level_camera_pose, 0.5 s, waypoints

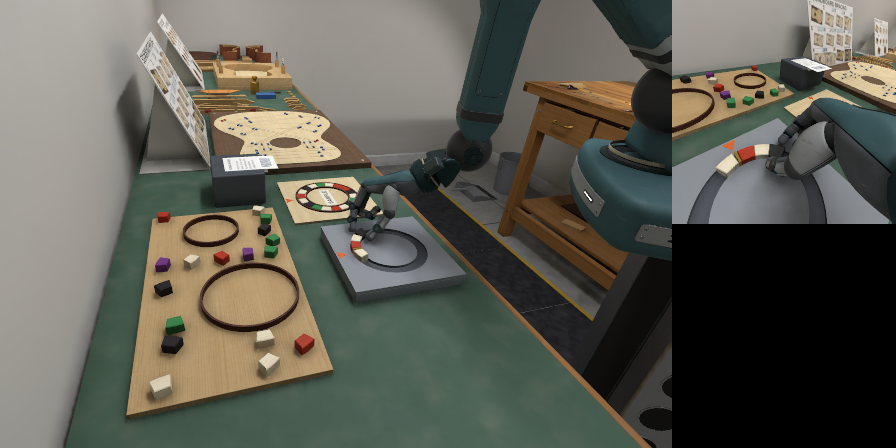R 73 391 642, -38 83 -41, -75 -1 67, 14, tips 16 26 124, 15 67 125, 6 43 73. Base. Camera 429, 3 51 86, 100 -6 0
R518598411462583459425499567014t500500500i500500500m500500500 B500500500

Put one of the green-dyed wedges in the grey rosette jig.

R511590406464583458422499563017t500499500i500502500m500501501
